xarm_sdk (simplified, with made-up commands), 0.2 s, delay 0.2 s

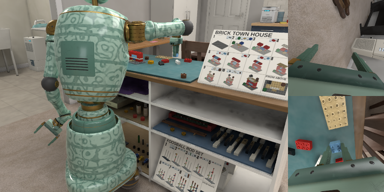R 599 -413 839, -1 -1 -100, 91 -40 0, 30. L 18 392 362, -43 63 -64, -4 70 72, 110. Base. Camera -1089 -561 1148, 91 21 -36, 22 -97 -1
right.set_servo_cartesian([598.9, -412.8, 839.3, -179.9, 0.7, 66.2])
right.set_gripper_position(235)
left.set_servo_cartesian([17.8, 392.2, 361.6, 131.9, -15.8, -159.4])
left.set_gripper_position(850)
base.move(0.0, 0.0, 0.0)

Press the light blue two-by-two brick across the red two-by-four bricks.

right.set_servo_cartesian([570.3, -327.6, 879.2, -179.4, 0.6, 62.4])
right.set_gripper_position(11)
left.set_servo_cartesian([17.7, 392.3, 361.5, 131.9, -15.8, -159.4])
base.move(0.1, -0.1, 0.0)
